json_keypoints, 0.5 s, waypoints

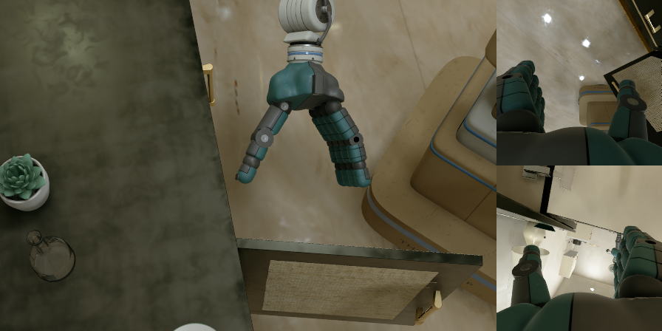R 499 -310 360, 79 50 -35, -59 77 -23, 156, tips 0 -96 181, 43 93 184, 14 93 184, -14 93 184, -43 93 184. L 675 242 250, 0 0 -100, 0 -100 0, 156, tips 0 97 180, 43 -93 183, 14 -93 183, -14 -93 183, -43 -93 183. Camera 960 -128 1653, -30 -19 -93, -56 83 1
{"right": {"points": [404.2, -370.1, 401.2, 551.4, -378.1, 379.8, 447.1, -241.7, 339.3], "thumb": [0.0, -95.9, 180.6], "index": [42.7, 92.9, 183.6], "middle": [14.2, 92.9, 183.6], "ring": [-14.2, 92.9, 183.6], "little": [-42.7, 92.9, 183.6]}, "left": {"points": [675.3, 241.4, 369.6, 675.0, 153.4, 249.5, 674.9, 329.8, 249.7], "thumb": [0.0, 96.6, 180.2], "index": [42.7, -93.4, 183.4], "middle": [14.2, -93.4, 183.4], "ring": [-14.2, -93.4, 183.4], "little": [-42.7, -93.4, 183.4]}}

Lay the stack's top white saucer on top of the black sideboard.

{"right": {"points": [301.2, -379.0, 328.7, 434.6, -442.2, 308.8, 394.6, -272.3, 283.3], "thumb": [0.0, -95.8, 180.6], "index": [42.7, 92.8, 183.7], "middle": [14.2, 92.8, 183.7], "ring": [-14.2, 92.8, 183.7], "little": [-42.7, 92.8, 183.7]}, "left": {"points": [674.9, 241.1, 369.9, 674.6, 153.2, 249.7, 674.6, 329.6, 250.1]}}
